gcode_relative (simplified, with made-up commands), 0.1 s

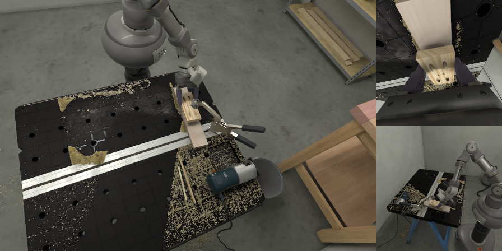R 423 -241 55, 33 -34 -88, 72 69 0, 63. Camera 554 -780 823, -8 48 -87, 89 43 16

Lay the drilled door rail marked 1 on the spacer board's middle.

G91 G1 X3.7 Y-3.5 Z-2.8 A0.0 B0.0 C0.0 S53.0
